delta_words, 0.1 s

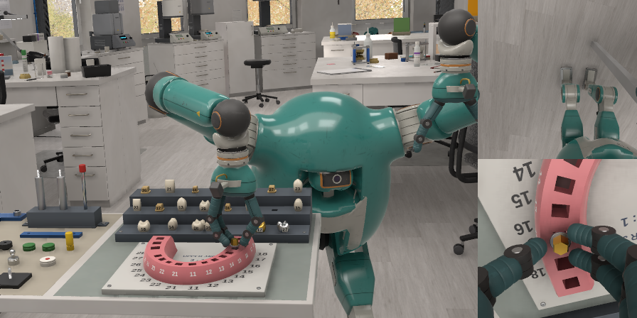R -26 444 1265, -1 100 0, -92 -1 38, 17, tips 0 -17 145, 12 16 147, -12 17 146. L 426 302 1382, 0 100 0, -100 0 -3, 126, tips 0 75 145, 12 -74 147, -12 -74 147. Base. Camera 510, -1 22 97, 100 4 0

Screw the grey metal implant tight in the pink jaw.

R right 1 away 1 ccw 23 close 1t500500500i500500500m500499500 L right 0 B500500500
